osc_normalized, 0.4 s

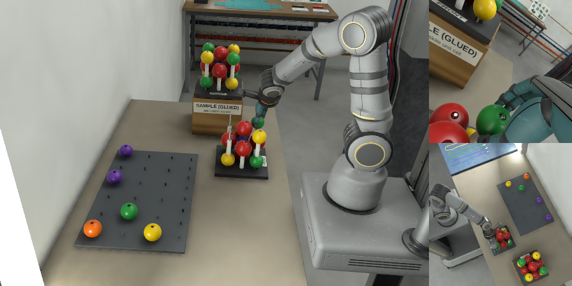R 293 -320 140, 17 -4 -98, -25 -97 0, 37, tips 14 14 104, 18 64 105, 4 63 105. Base. Camera 396 811 747, 3 -85 -53, -100 -6 4

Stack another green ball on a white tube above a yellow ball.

[0.000, -0.001, 0.025, 0.000, 0.000, 0.000, 0.08, -0.007, -0.081, 0.012, 0.002, 0.054, 0.008, -0.005, 0.034, 0.006, 0.000, 0.000, 0.000]
